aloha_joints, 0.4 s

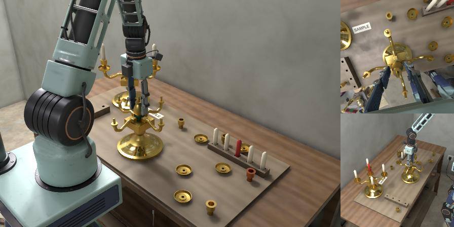R joints -13 30 20 111 -16 41 41, 432 220 991, 1 0 -100, 1 -100 0, 48. Torso joints 441. Base. Camera -275 -615 1613, 62 60 -51, 70 -71 1
[-0.227, 0.523, 0.342, 1.936, -0.272, 0.716, 0.723, 0.35, 0.441, 0.000, 0.000, 0.000]

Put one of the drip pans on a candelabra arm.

[-0.199, 0.437, 0.371, 1.907, -0.223, 0.828, 0.679, 0.35, 0.441, 0.000, 0.000, 0.000]
